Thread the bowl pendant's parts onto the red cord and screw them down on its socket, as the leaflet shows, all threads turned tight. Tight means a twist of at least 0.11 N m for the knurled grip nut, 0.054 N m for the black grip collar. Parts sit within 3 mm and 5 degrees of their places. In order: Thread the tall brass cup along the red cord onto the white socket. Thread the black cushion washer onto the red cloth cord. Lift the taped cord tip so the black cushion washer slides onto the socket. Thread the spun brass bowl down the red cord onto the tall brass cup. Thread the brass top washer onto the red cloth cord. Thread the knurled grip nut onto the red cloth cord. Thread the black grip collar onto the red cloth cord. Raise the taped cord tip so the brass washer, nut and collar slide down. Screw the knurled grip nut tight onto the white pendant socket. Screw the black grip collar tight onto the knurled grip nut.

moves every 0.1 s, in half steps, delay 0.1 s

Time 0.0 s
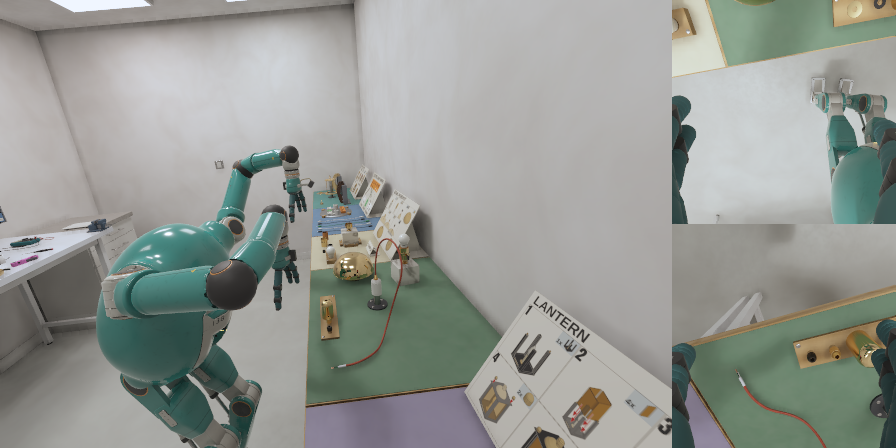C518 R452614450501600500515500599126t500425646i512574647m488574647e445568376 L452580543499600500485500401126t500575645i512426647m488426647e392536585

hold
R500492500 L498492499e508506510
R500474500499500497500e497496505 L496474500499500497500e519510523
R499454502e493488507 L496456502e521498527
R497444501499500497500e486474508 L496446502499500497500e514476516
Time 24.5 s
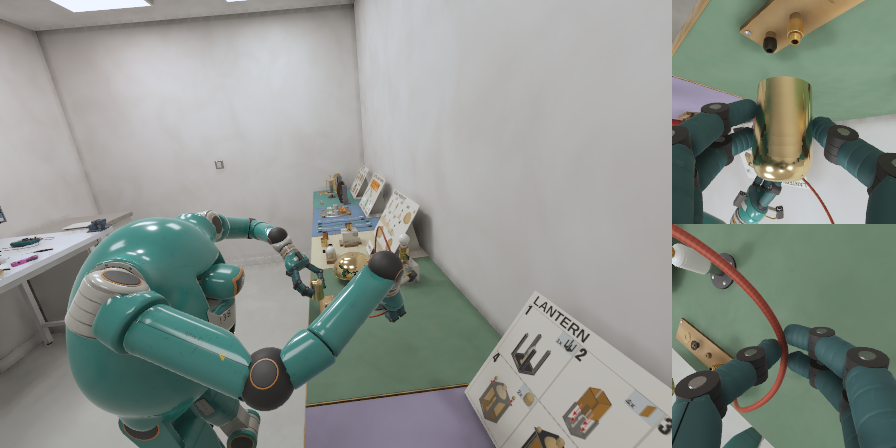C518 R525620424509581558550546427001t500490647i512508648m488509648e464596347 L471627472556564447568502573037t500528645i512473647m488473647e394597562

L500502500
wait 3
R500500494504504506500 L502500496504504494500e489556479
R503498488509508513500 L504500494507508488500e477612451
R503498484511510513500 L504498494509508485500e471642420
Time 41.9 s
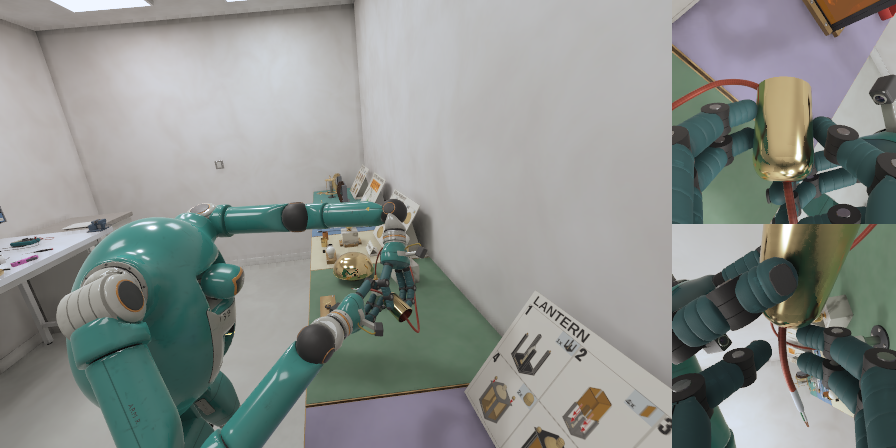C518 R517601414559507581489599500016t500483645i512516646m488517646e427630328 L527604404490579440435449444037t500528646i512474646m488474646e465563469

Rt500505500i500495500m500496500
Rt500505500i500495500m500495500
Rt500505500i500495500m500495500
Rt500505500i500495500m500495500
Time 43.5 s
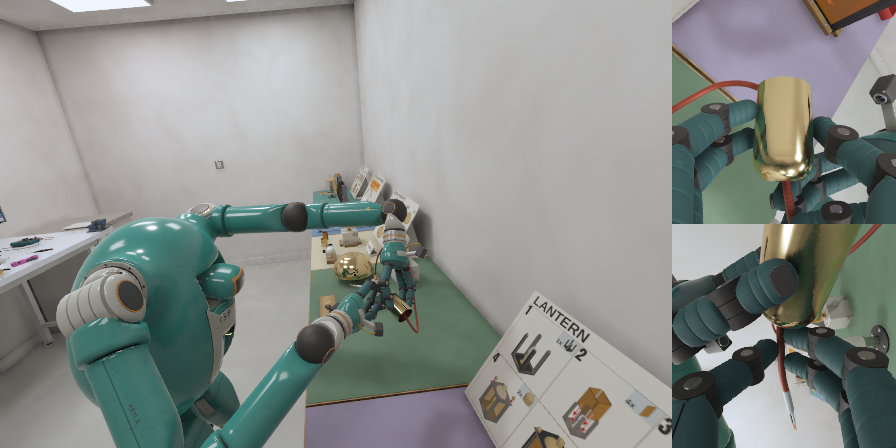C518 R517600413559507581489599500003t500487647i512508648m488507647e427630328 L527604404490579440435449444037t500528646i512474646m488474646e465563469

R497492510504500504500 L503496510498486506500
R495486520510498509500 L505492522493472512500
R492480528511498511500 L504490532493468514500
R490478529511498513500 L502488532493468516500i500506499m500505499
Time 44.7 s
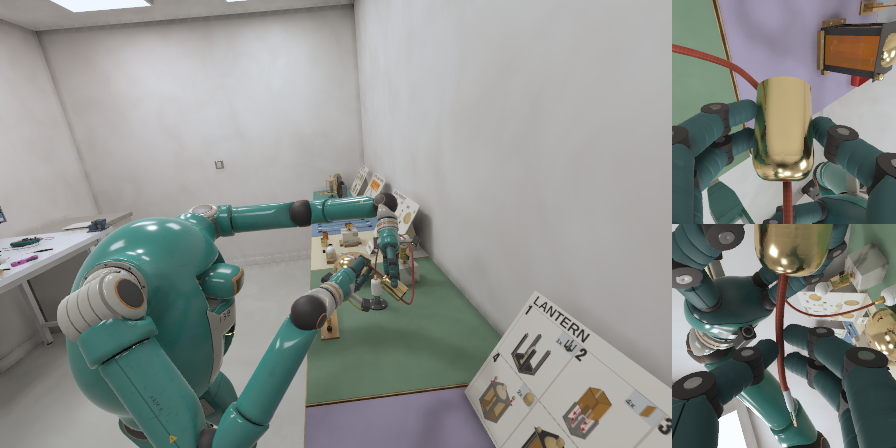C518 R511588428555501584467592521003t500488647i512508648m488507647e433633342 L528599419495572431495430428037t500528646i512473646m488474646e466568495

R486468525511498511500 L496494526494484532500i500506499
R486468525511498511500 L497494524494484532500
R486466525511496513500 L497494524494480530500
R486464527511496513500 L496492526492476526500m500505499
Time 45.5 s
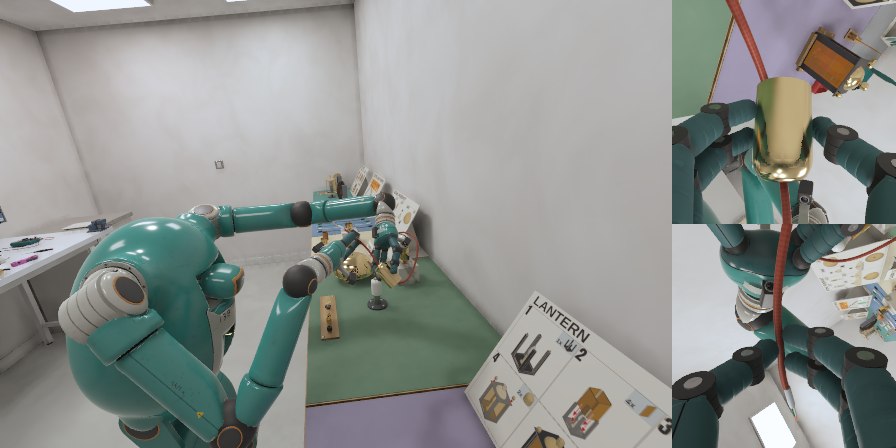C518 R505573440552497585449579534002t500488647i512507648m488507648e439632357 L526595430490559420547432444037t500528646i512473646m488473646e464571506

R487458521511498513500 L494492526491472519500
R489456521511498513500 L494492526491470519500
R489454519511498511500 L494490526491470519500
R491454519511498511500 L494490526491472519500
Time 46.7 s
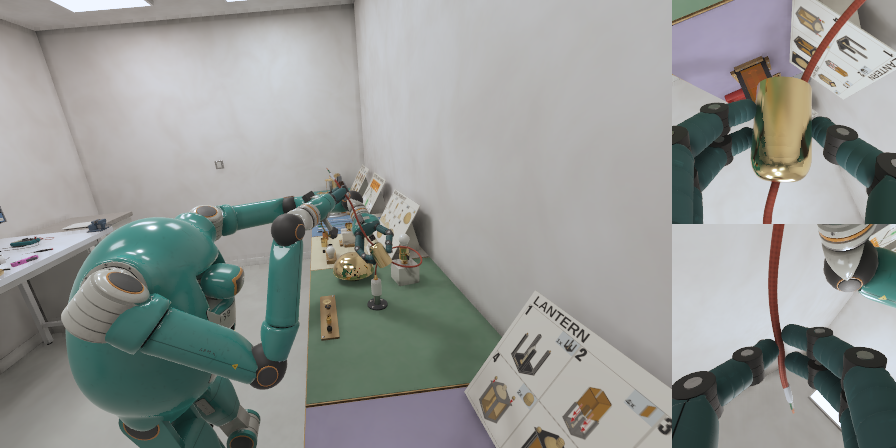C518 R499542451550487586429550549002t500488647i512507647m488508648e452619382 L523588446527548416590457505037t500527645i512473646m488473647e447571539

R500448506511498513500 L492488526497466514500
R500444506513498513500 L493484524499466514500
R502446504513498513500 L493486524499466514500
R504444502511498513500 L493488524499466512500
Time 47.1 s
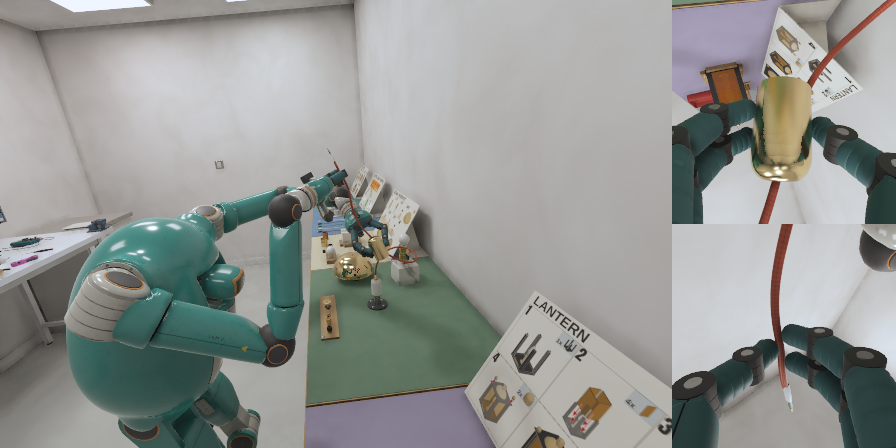C518 R499530453550485585424538552002t500488647i512507647m488508648e456612389 L522586452543550425590467529037t500527645i512473647m488473647e441561545

R506444500511498513500 L493486524499466510500
R508442498513498513500 L491484523499464512500
R510442497513498513500 L491486523501464512500
R512440495513498513500 L492486526503464510500
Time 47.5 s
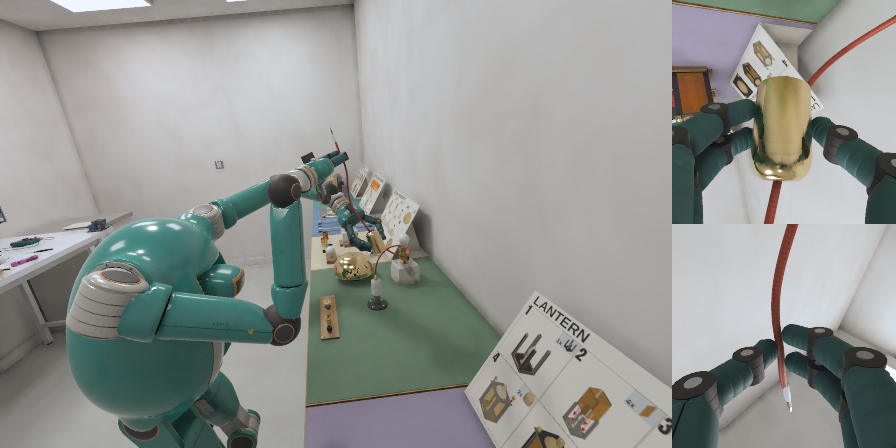C518 R501518453550482585419526553002t500488647i512507647m488508648e460602393 L521583457557554438582474552037t500527645i512473647m488473647e435551548

R514442493513498513500 L494486526503464510500
R517440491513498513500 L494484526504464508500
R519440489513498515500 L492482526506464508500
R521440487515498515500 L492482526508464508500e503474488
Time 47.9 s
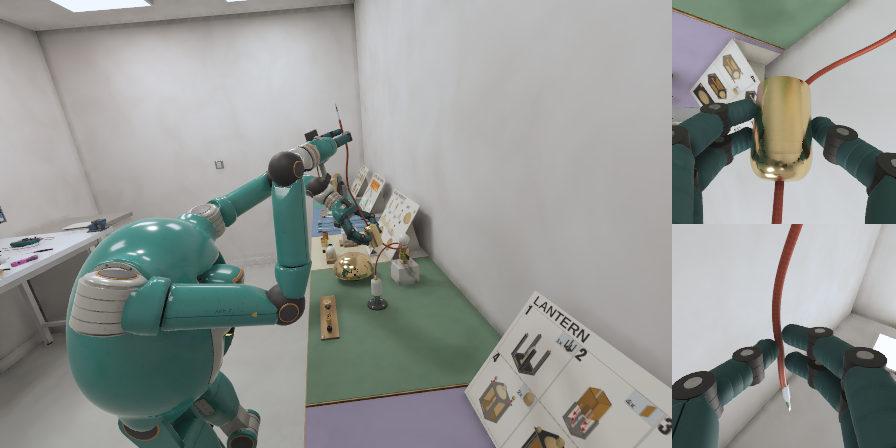C518 R504505452550479584416512554002t500488647i512507648m488508648e464591396 L519580464568559456566477571037t500527645i512473647m488473647e433545548

R525440483515500515500 L492484526508464508500e505470484
R525436483513500513500 L492484528508468506500e505476486
R514424497510500509500 L494482534506478504500
R499408512504500504500 L496478538
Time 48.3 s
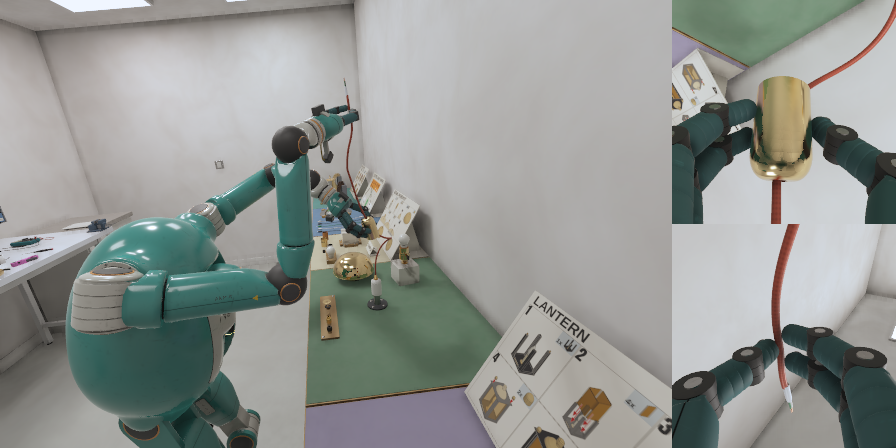C518 R509491448552476582415497553002t500488647i512507648m488508648e466579398 L518576470573565478547476585037t500527645i512473647m488473647e434540546

R491398519 L496474542502498500500
R489406521 L496478540
R493444512 L499486524
R498482502
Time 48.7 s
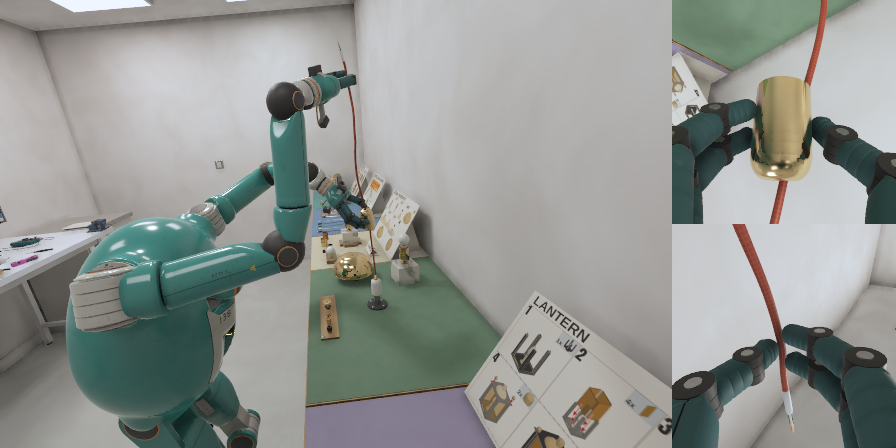C518 R508470452552476582415495552002t500488646i512507648m488508648e467559399 L517571479573566483543475587037t500527645i512473647m488473647e429538549

hold
R500498498
hold
hold
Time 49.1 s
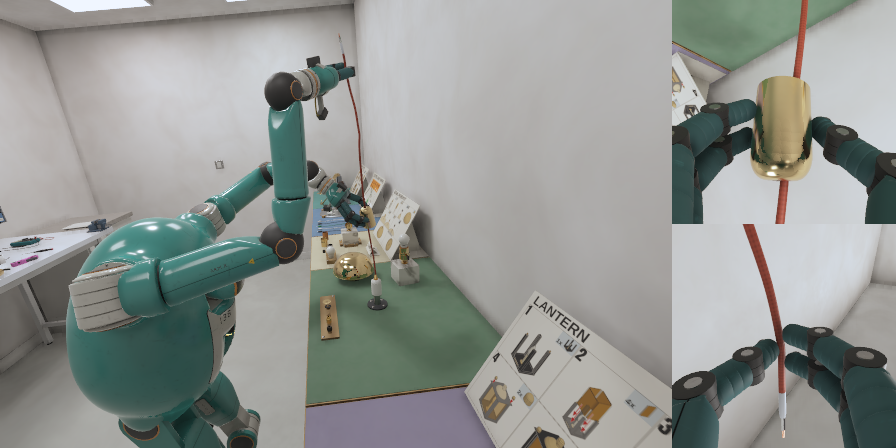C518 R508468452552475582415494553002t500488646i512507648m488507648e467557399 L517571480573566482543475586037t500527645i512473647m488473647e428538549

L498500500
R500500500 L498500500
hold
hold
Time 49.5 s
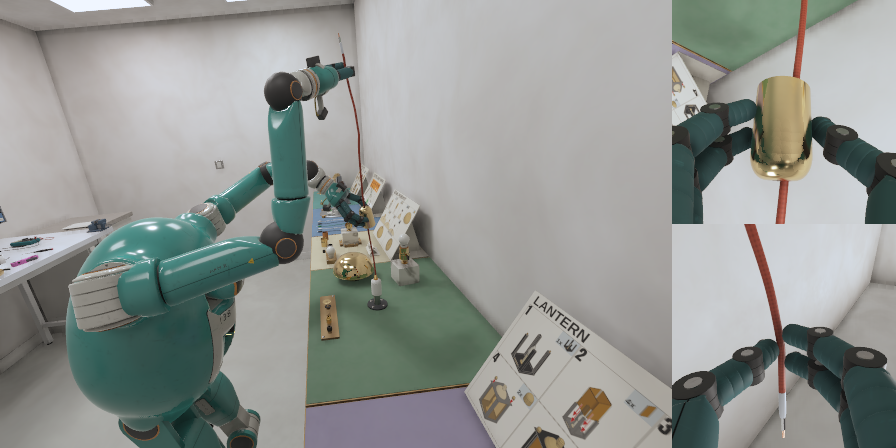C518 R508468452552475582415495553002t500488646i512507648m488507648e467557399 L517571480573566482543475586037t500527645i512473647m488473647e428538549

R498498500 L505540514500498504500
R498496498 L510582529500498508500
R500494498 L514598535500498508500e499530512
R500492498 L514594533500498508500e502526508
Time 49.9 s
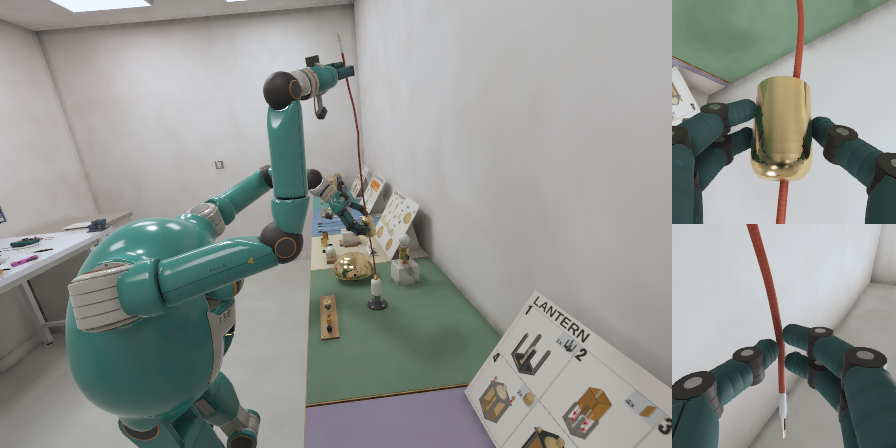C518 R507468452552475582415495553002t500488646i512507648m488507648e467556399 L518582484571569483544477587037t500527645i512473647m488473647e428541550

R498494498 L510592529499498510500e506532506
R498492498 L510588527500498508500e506530504
L509580525496498506500
L505574520490500505500
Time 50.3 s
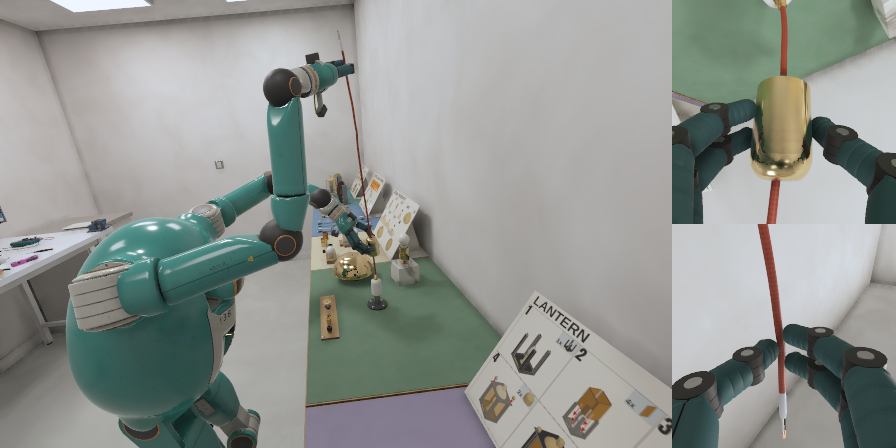C518 R508466452552476582415495553002t500488646i512507648m488507647e467555398 L521602490567573484543480588037t500527645i512473647m488473647e429548552

R498498498 L503572516488500505500
L503568514486500503500
L503566512486500503500
L503560512488500503500e502522502
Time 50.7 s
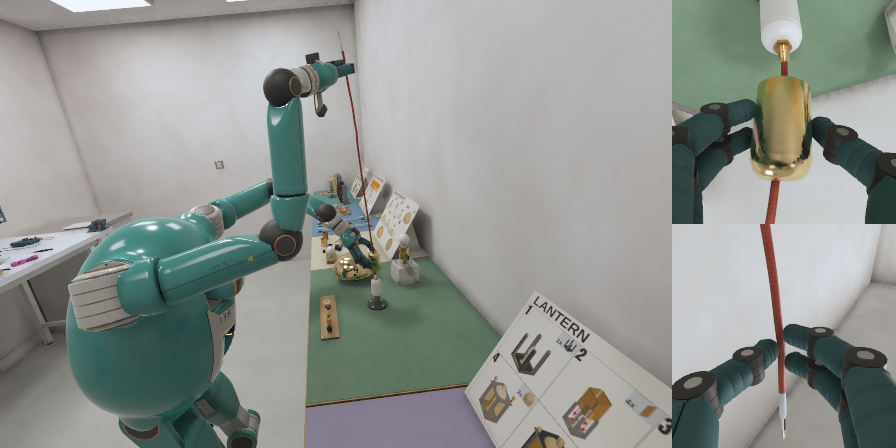C518 R508467452552476582415494553002t500488646i512507648m488507647e466555398 L522618494564573476544490589037t500527645i512473647m488473647e429555554

L502538508
hold
hold
L498498500500500502500
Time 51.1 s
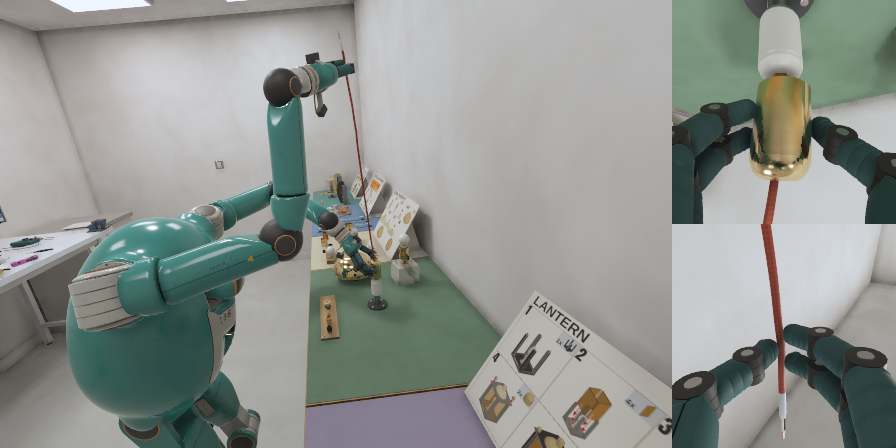C518 R508466452552475582415495553002t500488646i512507648m488507647e466555398 L523624495563573473544495590037t500527645i512473647m488473647e429558554

hold
hold
L500510500492502502500
R498498498 L500518502486502503500
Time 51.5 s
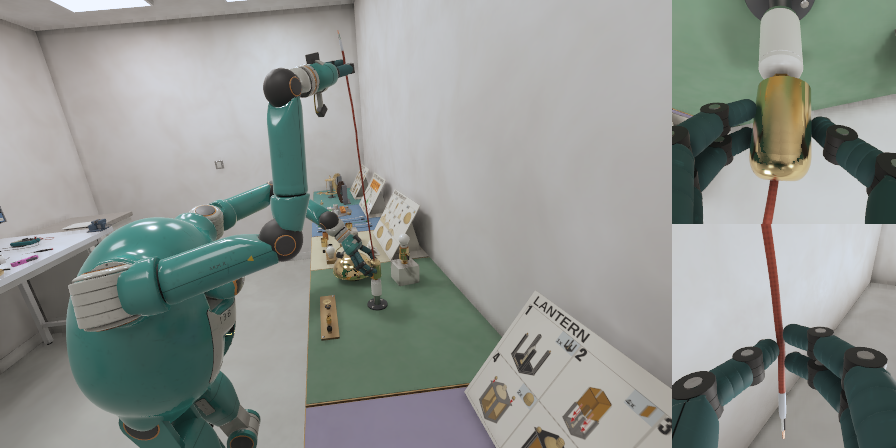C518 R508466452552475582415495553002t500488646i512507648m488507647e466555398 L523624495563573473544496590037t500527645i512473647m488473647e429558554

L498522504
L498522502
L498522500
L500522500
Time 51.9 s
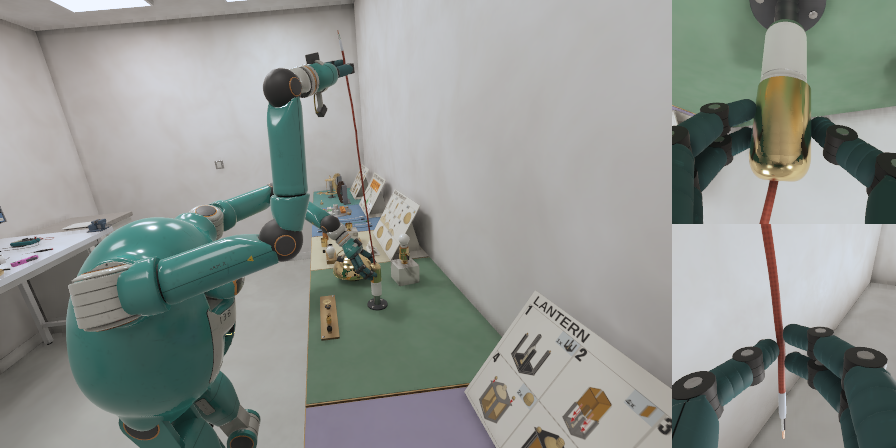C518 R508467452552475582415494553002t500488646i512507648m488507647e466555398 L522629495561572468545501589037t500527645i512473647m488473647e429560554

L500524500
L500526500
L498528500
L498526498
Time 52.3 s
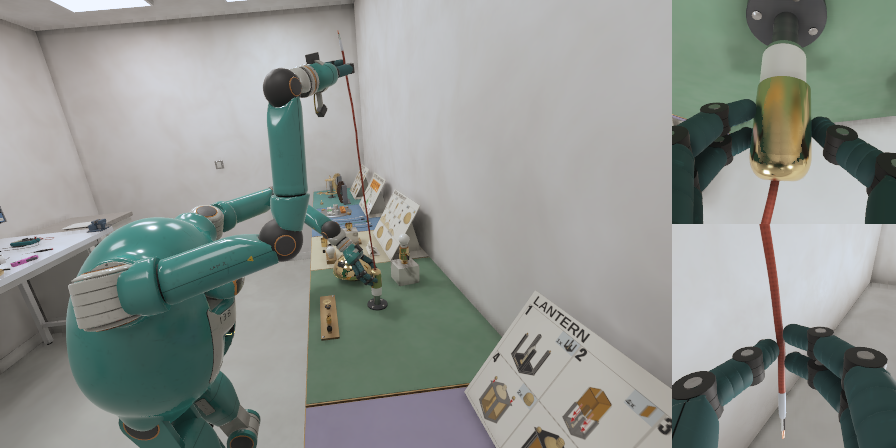C518 R508467452552475582415494553002t500488646i512507648m488507647e466555398 L523635495561572468545501589037t500527645i512473647m488473647e430563554

L498524498
L500522500
L500522500
L498520500e506506496
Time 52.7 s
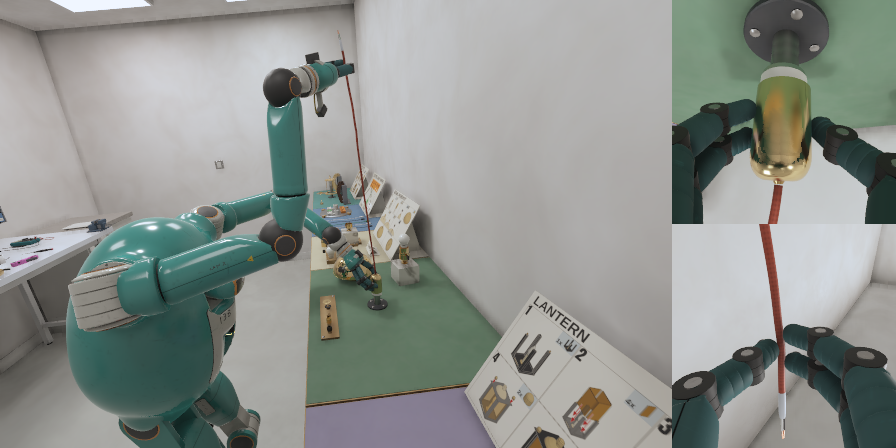C518 R508467452552475582415495553002t500488646i512507648m488507647e466555398 L523640495561572468545501589037t500527645i512473647m488473647e431567553

L498510500
hold
L498500500
hold
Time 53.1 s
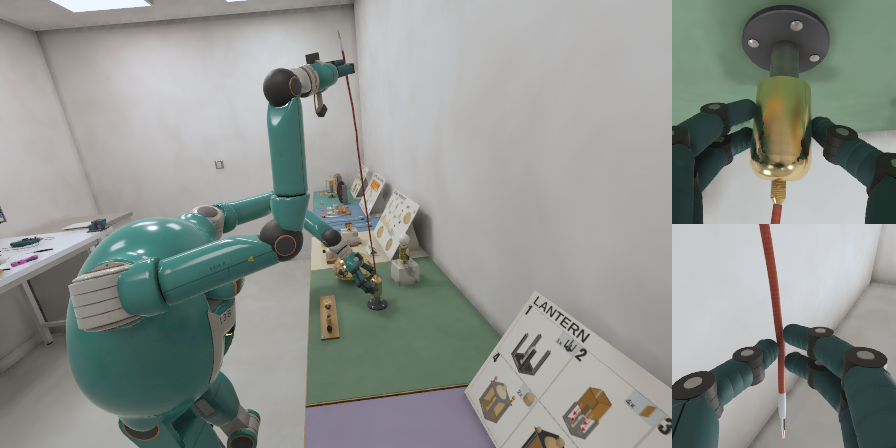C518 R508467452552475582415494553002t500488646i512507648m488507647e467555398 L523642495561572468545501589037t500527645i512473647m488473647e431568553

Lt500495499i500505499m500505499
Lt500498500i500502500m500502500
Lt500501500i500499500m500499500
Lt500502500i500498500m500498500
Lt500503500i500496500m500496500
Lt500504500i500495500m500495500
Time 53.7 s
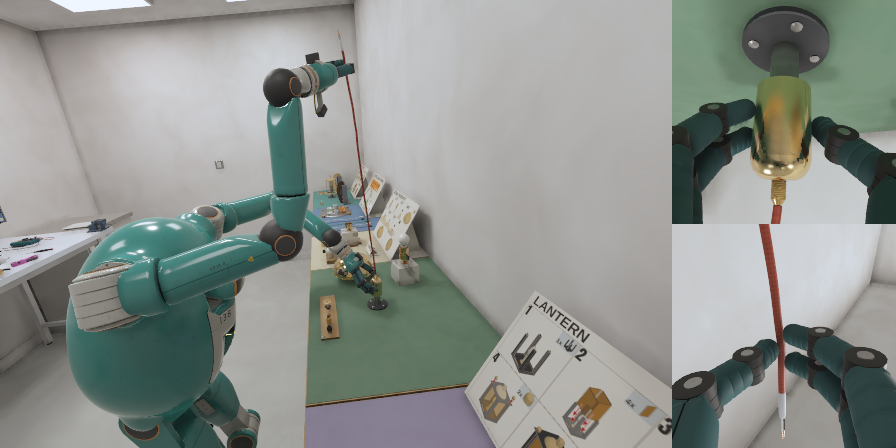C518 R508467452552475582415494553002t500488646i512507648m488507647e467555398 L522642495561572468545501589040t500529646i512471647m488471647e431568553

Lt500505500
hold
Lt500503500
hold
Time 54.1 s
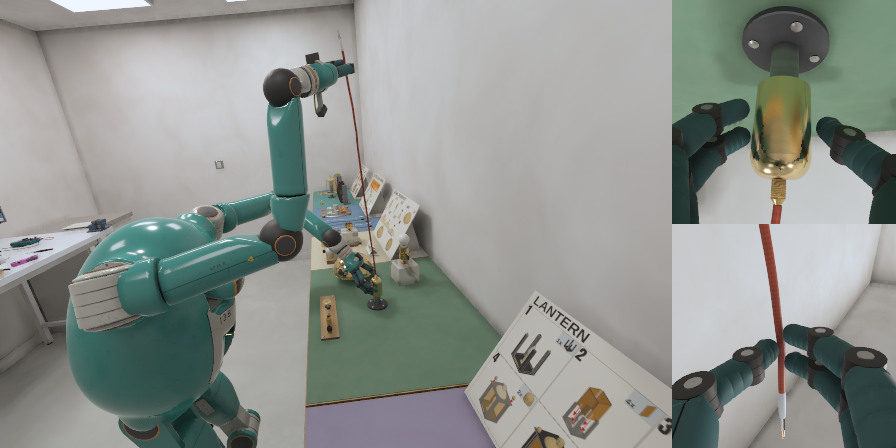C518 R508467452552475582415494553002t500488646i512507648m488507647e467555398 L522642495561572468545501589050t500534646i512467647m488467647e431568553

L496496502i500499500
L479476511t500501500
L461452520
L451442523
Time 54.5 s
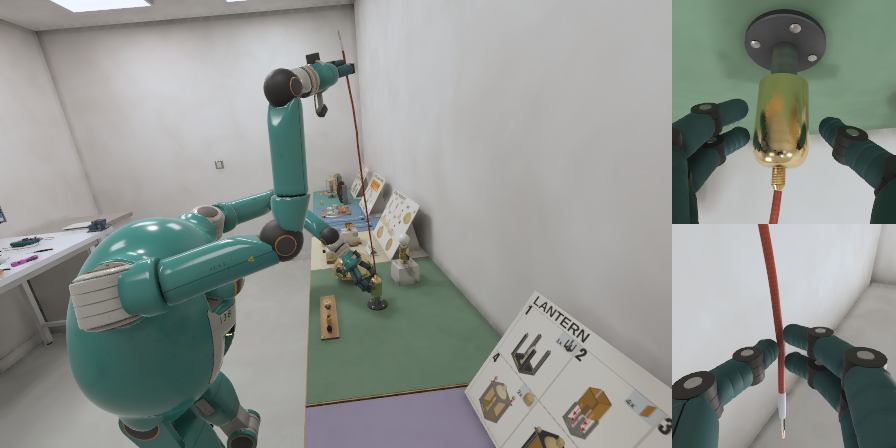C518 R508467452552475582415494553002t500488646i512507648m488507647e467555398 L519639497561572468545501590051t500535646i512466647m488467647e429566554

L453446521
L471466512
hold
L500500500
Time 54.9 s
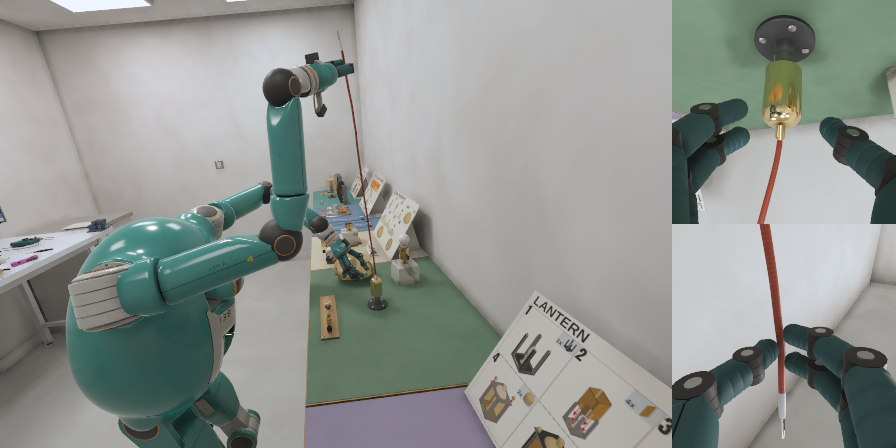C518 R507467452552475582415495553002t500488646i512507648m488507647e467555398 L511630500561572468545501589051t500535646i512466647m488467647e419559559

hold
hold
Lm500499500
Lt500506502i500494502m500493502
Lt500517504i500481503m500482503
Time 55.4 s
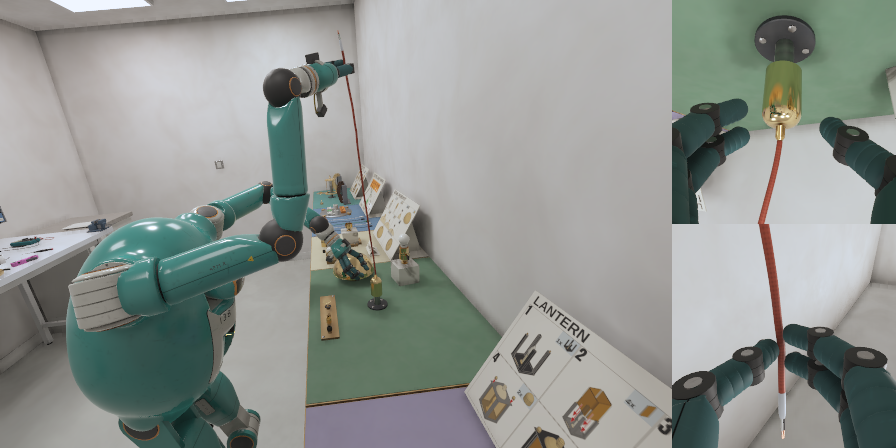C518 R507467452552475582415495553002t500488646i512507648m488507647e467555398 L512630501561572468545501589052t500535646i512466647m488467647e419559559

Lt500528502i500473502m500468501
Lt500534498i500466498m500468498
Lt500523497m500479497
Lm500487497
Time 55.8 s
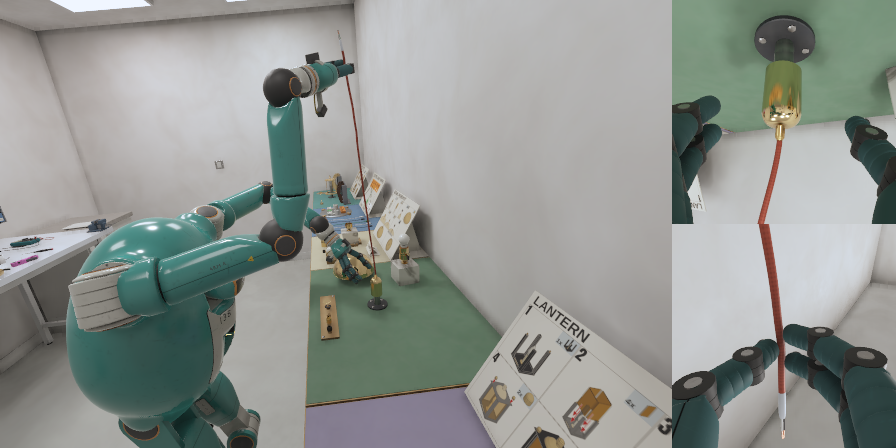C518 R508467452552475582415494553002t500488646i512507648m488507647e467555398 L512630501561572468545501589104t500561649i512441650m488439649e419559559

Lt500507498
hold
Lt500503499
R498504496 L496500498500502502500t500495500i500504500m500504500
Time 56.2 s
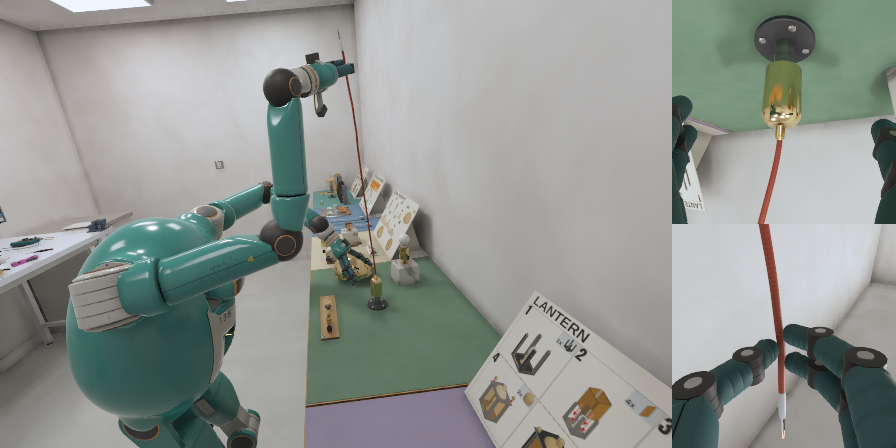C518 R508467452552475582415494553002t500488646i512507648m488507647e467555398 L512630501561572468545501589126t500575646i512427647m488426647e419559559

R497540486496500500500 L482502493507508510500t500487500i500512500m500512500
R497578476492500500500e506570492 L467506490515514519500t500488500m500512500
R500600472490500499500e505586490 L459508486517518523500t500490500i500510500m500511500
R500600472490498499500e503586484 L459508486517520523500t500493500i500510500m500511500
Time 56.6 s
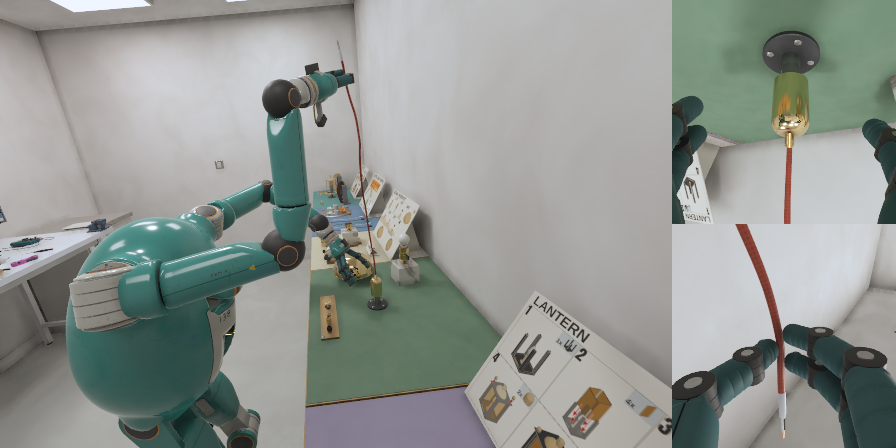C518 R507475449552477582415496553002t500488646i512507648m488507647e467563397 L508631499554578469550500587112t500565646i512437647m488436647e420557559

R498600474490498499500e499584480 L459508486517520523500t500494500i500511500m500511500e517484489
R498598474490500499500e495582480 L457508485519520525500t500494500i500510500m500511500
R496596472488500497500e491578477 L457506485519520525500t500494499i500510499m500511499
R498600472488498499500e485580475 L457508485517520525500t500493500i500511496m500511495
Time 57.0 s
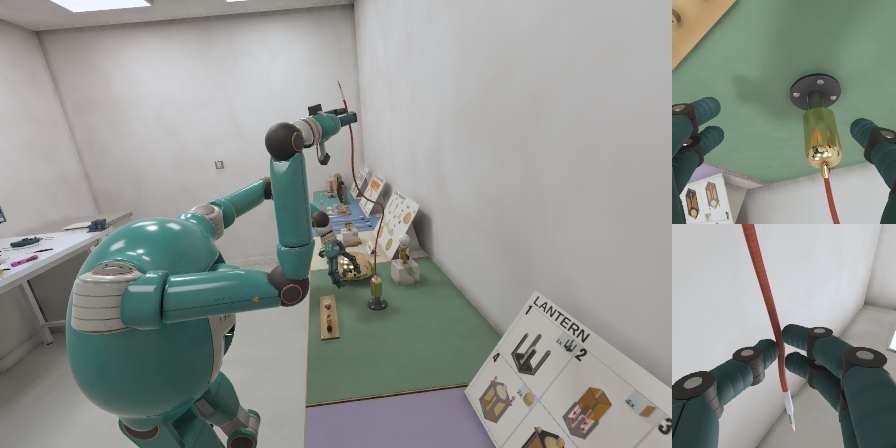C518 R507497443552482583415501553002t500488646i512507648m488507647e467582394 L498633497535590473562499578092t500557646i512448647m488449647e423553557

R498598472490498499500e481578475 L459506486517520523500t500492500i500511492m500512490
R498596472490500499500e478576473 L459510484519520523500t500491500i500513486m500513485
R498598472490500499500e474576472 L459512484519520523500t500491496i500512487m500511488
R498596472490500497500e468574472 L461508486519520523500t500491493i500511491m500510493
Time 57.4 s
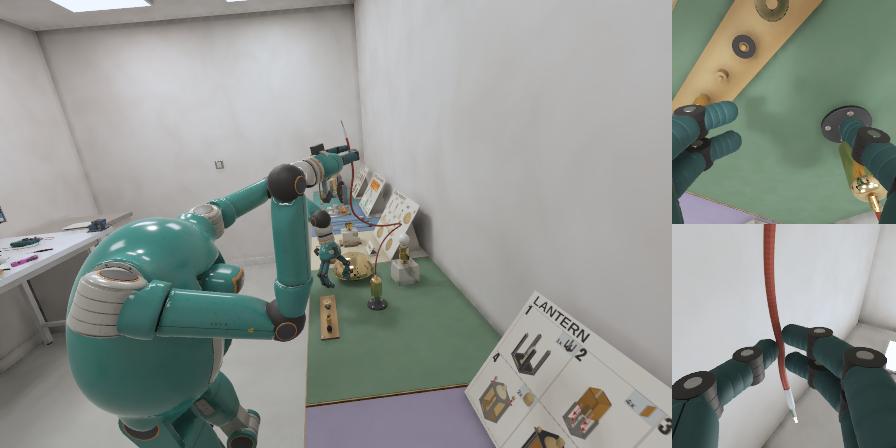C518 R506519437552489585415505553002t500488646i512507647m488507648e463600388 L488635494515597482574501568068t500549646i512463639m488464638e429553553

R498598474490498499500e464572472 L463512488517518525500t500491490i500510497m500508498
R498596472490498499500e460568470 L469518488517518523500t500488487i500503499m500505499
R498598472490500499500e454568469 L477530491t500490490i500504500m500504500
R498598472490500497500e450564471 L486538495504504504500t500492494
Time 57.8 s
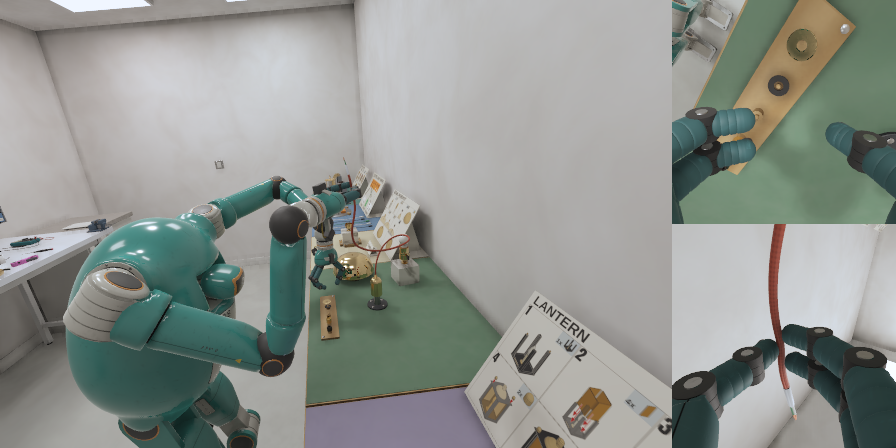C518 R505541431552494585415510552002t500488646i512507647m488507648e455616382 L479638491496600495582507557044t500536636i512474631m488475631e436553548

R498598472488500497500e448562471 L492546500t500494498
R498596472490500499500e446556471 L498546500t500497501
R498598472490500499500e442554470 L500530500t500503502i500503499m500502499
R498598472490500499500e440548472 Lt500498500i500501500m500500499
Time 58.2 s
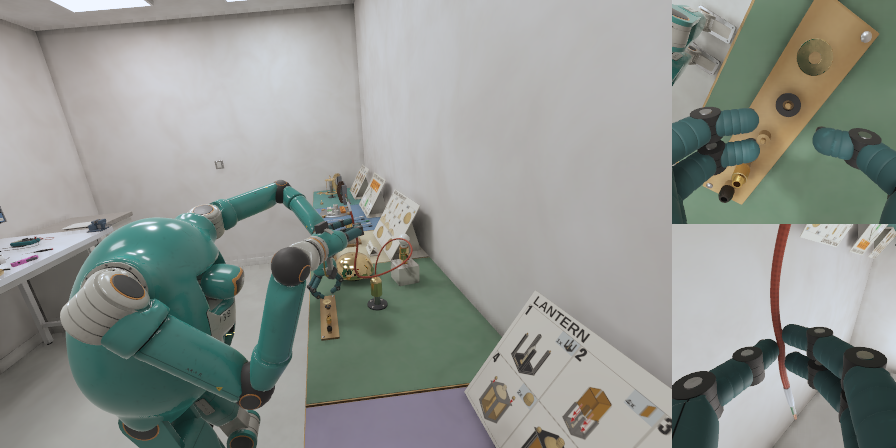C518 R505562424552500585416515551002t500488646i512507647m488507648e443630376 L477647491494600496583507555034t500527630i512476631m488477631e439558547

R498598472490498499500e437542474 Lt500497499
R498598472490498499500e437538476 Li500499500m500499500
R498598472490500499500e437536476
R498592474490500499500e443530479
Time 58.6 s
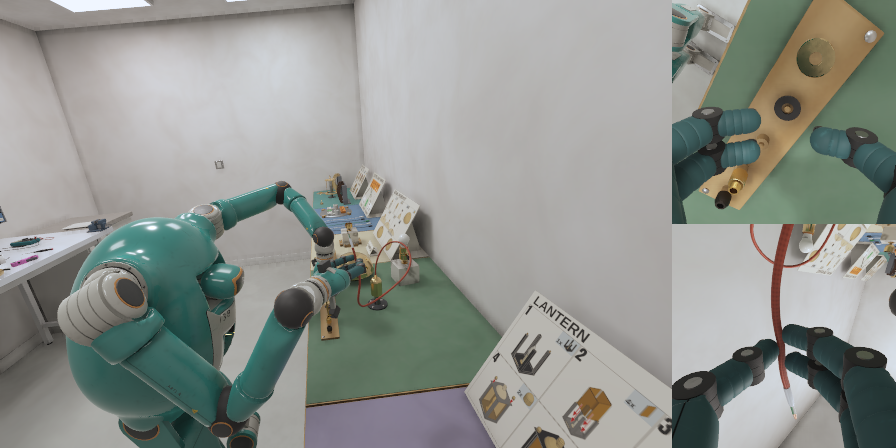C518 R504584418552506585415520550002t500488646i512507647m488507648e429640370 L477648491494600496583507555031t500525630i512477631m488477630e439558546

R499556484
R500518494
hold
hold
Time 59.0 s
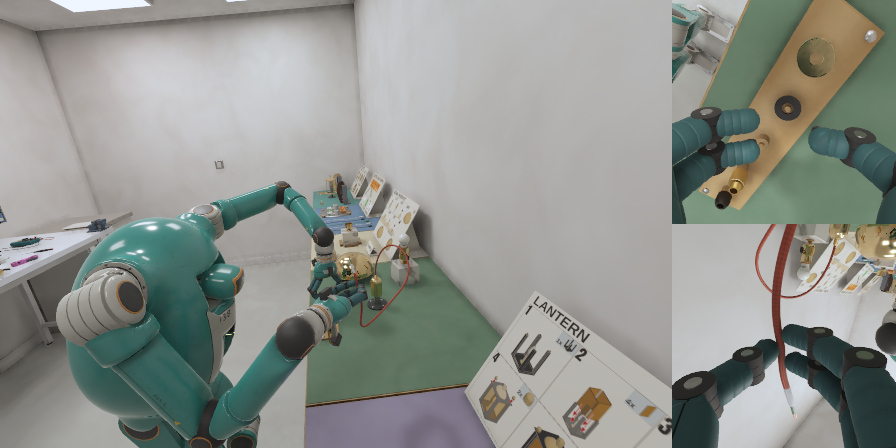C518 R504597414552510585416522549002t500488646i512507648m488507648e421644367 L477648491494600496583507555031t500525630i512477631m488477630e439558546

hold
hold
hold
hold
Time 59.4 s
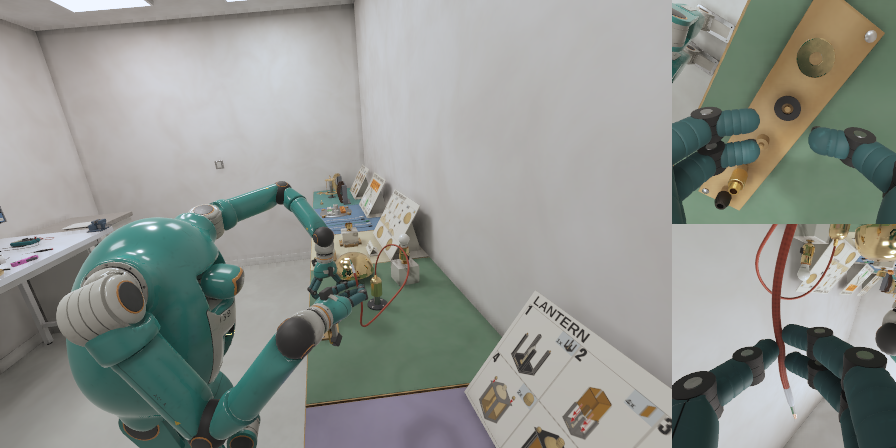C518 R504597414552510585415522549002t500488646i512507648m488507648e421644367 L477648491494600496583507555031t500525630i512477631m488477630e439558546

L500518502
L500536502
R502500500 L500538502
L500530502
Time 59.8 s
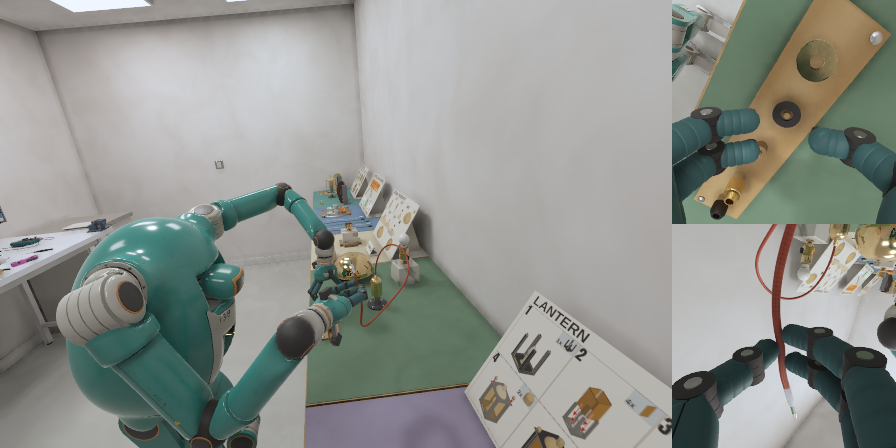C518 R504597414552510585415522549002t500488646i512507648m488507648e421644367 L477652491494600496583507555031t500525630i512477631m488477630e440560546

L498524500
L498520498
L500512500
hold
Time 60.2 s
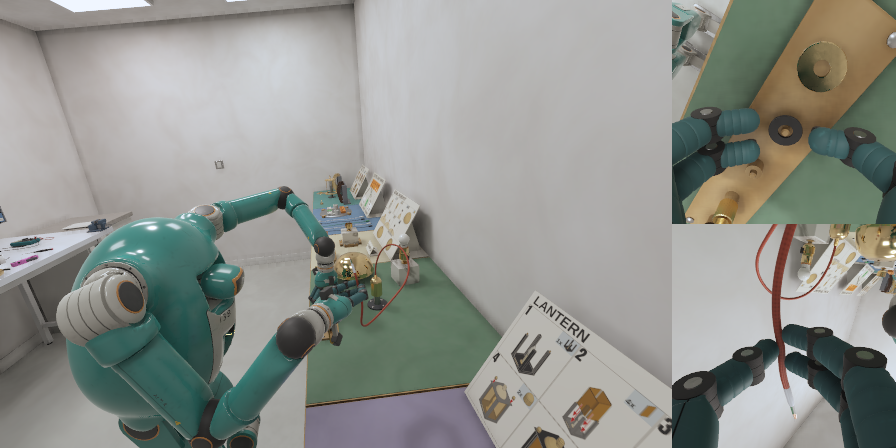C518 R504597414552510585415522549002t500488646i512507648m488507648e421644367 L477658491494600496583507555031t500525630i512477631m488477630e441563545

hold
Lt500496500i500504500m500504500
Li500505500
Lt500496500i500505500m500505500
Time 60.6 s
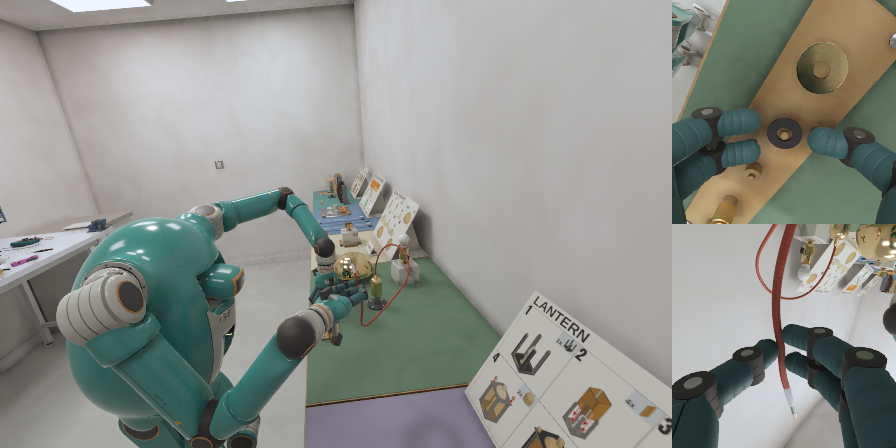C518 R504597414552510585416522549002t500488646i512507648m488507648e421644367 L477658491494600496583507555028t500523630i512478631m488478630e441564545

Lt500497500i500505500m500505500
Lt500497500i500505500m500505500
Lt500497500i500505500m500505500
Lt500497500i500505500m500505500
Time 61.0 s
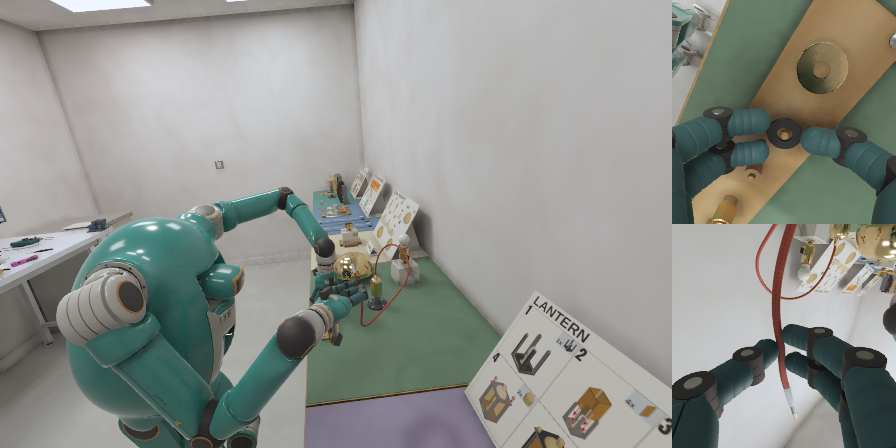C518 R504597414552510585415522549002t500488646i512507648m488507648e421644367 L477658491494600496583507555018t500519630i512484631m488484630e441564545

Lt500496500i500505500m500505500
Lt500501500i500501500m500499500
Lt500499498i500502499m500501499
Lt500498498i500502498
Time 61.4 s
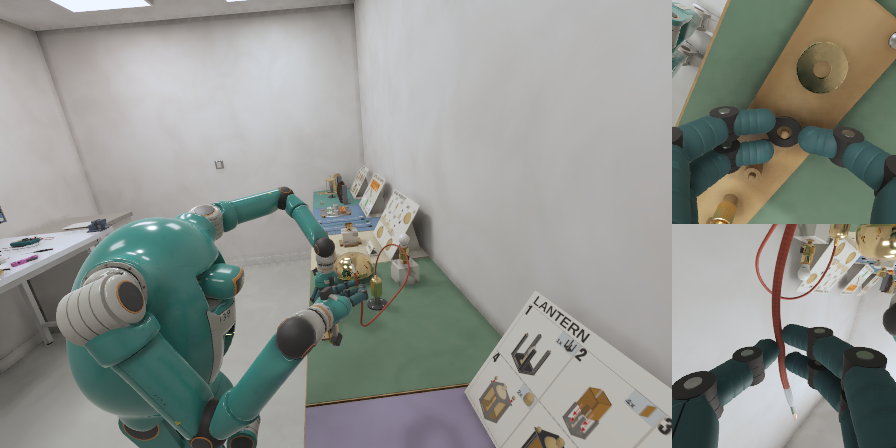C518 R504597414552510585415522549002t500488646i512507648m488507648e421644367 L477658491494600496583507555015t500518630i512486631m488486631e441564545

Lt500497498i500503498m500503499
Lt500498500i500502499
hold
Lm500502499
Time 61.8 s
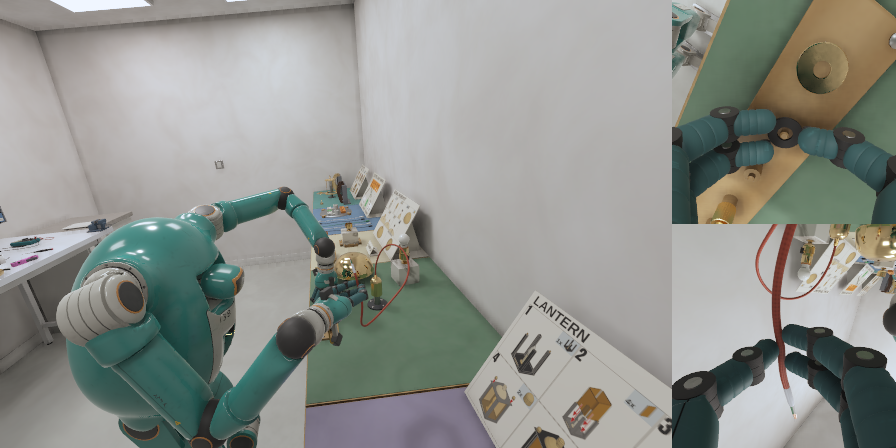C518 R504597414552510585415522549002t500488646i512507648m488507648e421644367 L477658491494600496583507555015t500518629i512487631m488486630e441564545

L500500500
R496504504512500505500 L500490500
R492510508523498511500 L500476498
R490510507529496514500 L500456494
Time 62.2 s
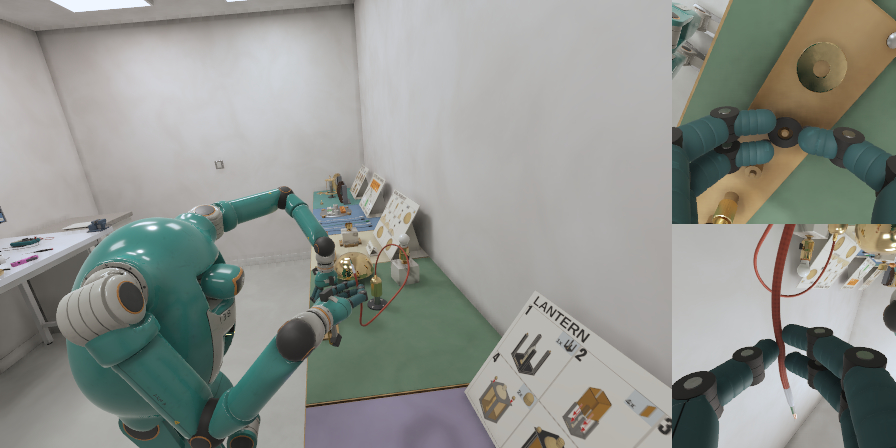C518 R504597415551506586415517550002t500488646i512507648m488507648e420645368 L477657491494600496583507555015t500518630i512487631m488486630e440563545

R490510507527498512500 L501440490
R494506506518498507500 L505432484
L511430479500498500500e502462492
L520426469496492498500t500497499
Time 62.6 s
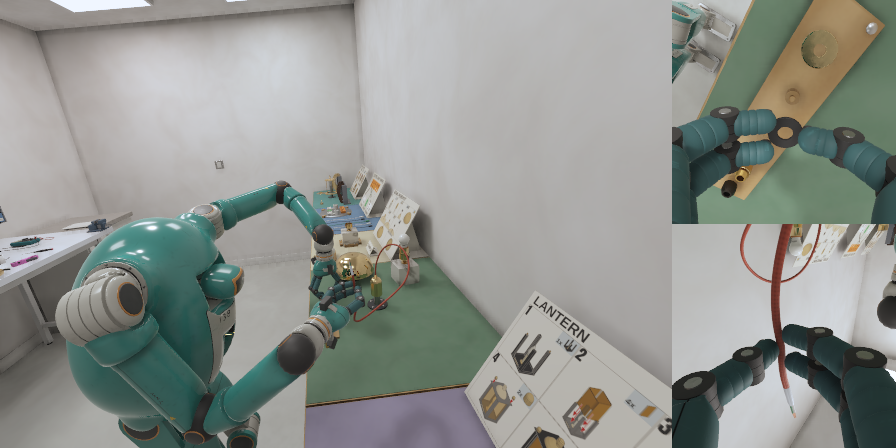C518 R502599416549496587413503549002t500488646i512507648m488507648e414646374 L478643488494600496583507556015t500518630i512487631m488486630e439558546

L526424461494484498500
L533420456494478498500
L539416450494478498500
L539416450496478496500
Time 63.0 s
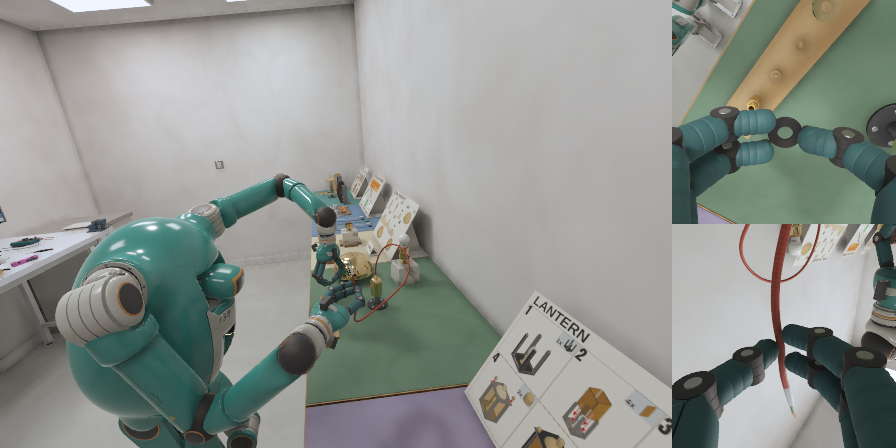C518 R502599416549496587413503549002t500488646i512507648m488507648e414646374 L484626479497600492575507565014t500518630i512487631m488486630e441550543

L539416448496478496500
L539416448494478496500e520462463
L537418450494478498500
L537416450494478498500
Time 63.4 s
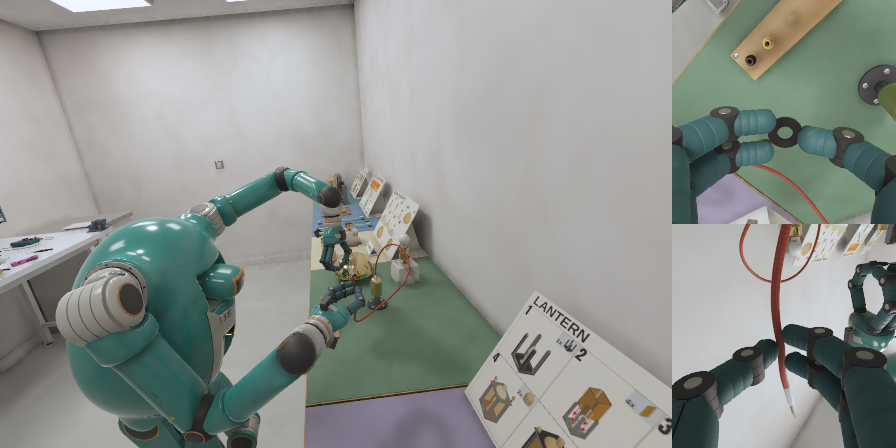C518 R502599416549496587413503549002t500488646i512507648m488507648e414646374 L492608468501599488564508577014t500518630i512487631m488486630e446543535

L539418448494478496500
L537422448494478496500
L535424448494478496500
L533434446494480496500
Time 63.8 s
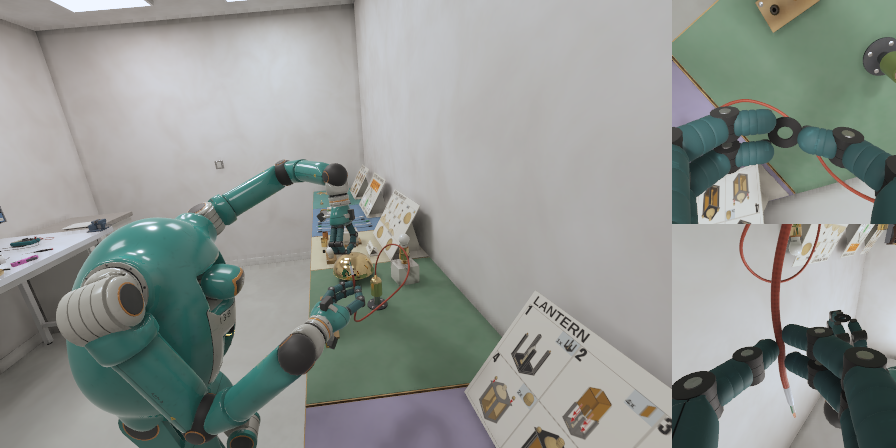C518 R502599416549496587413503549002t500488646i512507648m488507648e414647374 L501590457506599485550510586014t500518630i512487631m488486630e450536526

L531442444494480496500
L528450440496482496500
L524460439496484498500
L522470437496486498500
